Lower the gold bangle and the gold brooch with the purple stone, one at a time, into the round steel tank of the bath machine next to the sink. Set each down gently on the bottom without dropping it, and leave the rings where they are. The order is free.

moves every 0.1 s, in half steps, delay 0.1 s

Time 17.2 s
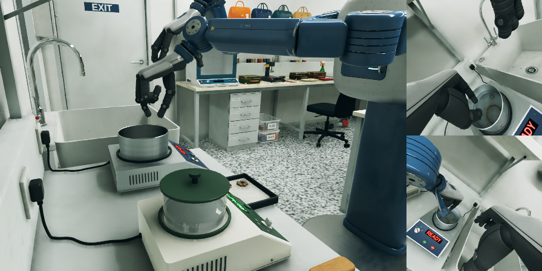C518 R479517520500600500410500457136t521485675i530648677m506649678r482650673l460647646e538495634 L464551470492600498600508505008t521455676i522413678m508437605r486443594l470444585e595495417

L576502476501532496500t500510500i499490500e544512433
L576502476501534496500e545508436
L576502476501536496500
L576502474501538496500i500498500
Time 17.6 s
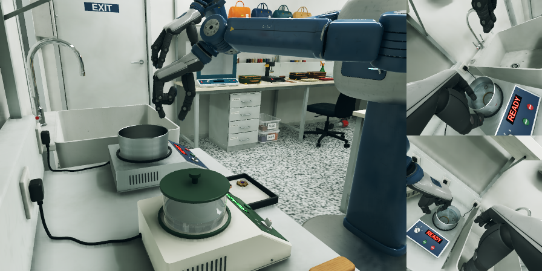C518 R479517520500600500410500457136t521485675i530648677m506649678r482650673l460647646e538495634 L478551465492600499598507484024t521465676i522403678m508437605r486443594l470444585e606497401

L576502474501540496500
L576504474503540497500
L576508476503540497500
L574516475501542496500
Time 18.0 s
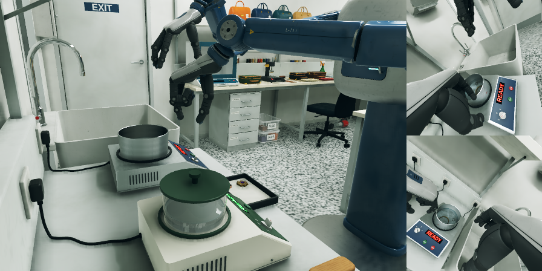C518 R479517520500600500410500457136t521485675i530648677m506649678r482650673l460647646e538495634 L493552460493600501591506458025t521466676i522401678m508438605r486443594l470444585e617499388

L571520477501542496500
L569528476501542496500
L567534477501542496500e530528483
L563540476501542496500e524526488
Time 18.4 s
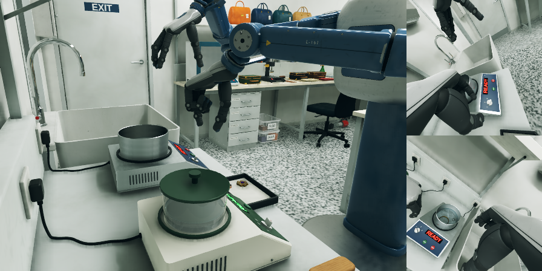C518 R479517520500600500410500457136t521485675i530648677m506649678r482650673l460647646e538496634 L506557456494600502575505434025t521466676i522401678m508438605r486443594l470444585e626503381

L560546478501542496500
L556552478501542496500
L553554482501540496500
L549558483499538496500
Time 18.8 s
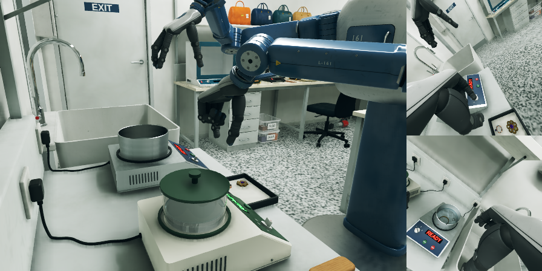C518 R479517520500600500410500457136t521485675i530648677m506649678r482650673l460647646e538495634 L517566452496600503553504415025t521466676i522401678m508438605r486443594l470444585e633508377

L546562484499536498500
L540560484501536498500
L537558486501534498500
L530550488499530498500
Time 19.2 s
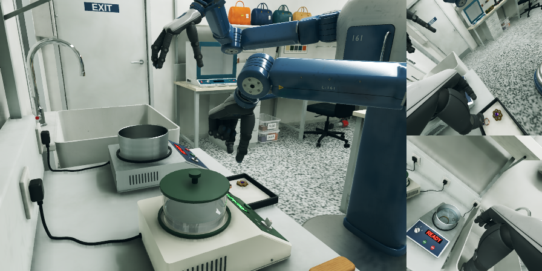C518 R479517520500600500410500457136t521485675i530648677m506649678r482650673l460647646e538495634 L526577449497600503530504405025t521466676i522401678m508438605r486443594l470444585e635515378

L526542491499526498500e485514517
L518530495499524498500
L514520496499520498500
L509510498501512498500
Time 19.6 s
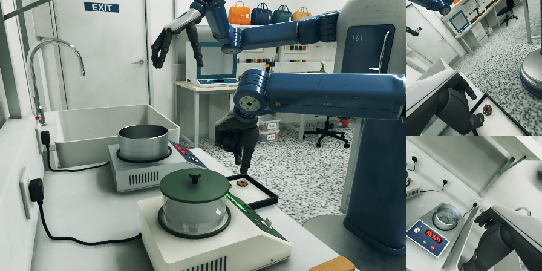C518 R479517520500600500410500457136t521485675i530648677m506649678r482650673l460647646e538495634 L530586447499600503512503401025t521466676i522401678m508438605r486443594l470444585e635519380

hold
hold
hold
hold
